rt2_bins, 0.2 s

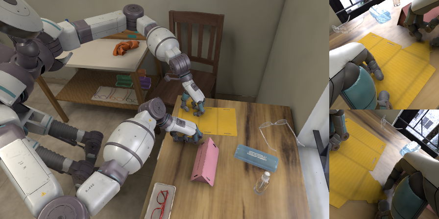R 747 -104 752, 6 0 -100, 99 -9 6, 14, tips 24 34 133, 26 82 135, 8 54 93. L 766 73 750, -16 -18 -97, -84 53 4, 14, tips 24 -34 133, 26 -81 135, 9 -54 93. Base. Camera 766 -667 1548, -12 69 -71, 99 8 -10

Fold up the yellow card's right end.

0 129 128 127 128 128 128 224 128 128 128 128 128 128 128 128 128 128 128 128 128 128 128 213 128 128 128 128 128 128 128 128 128 128 128 128
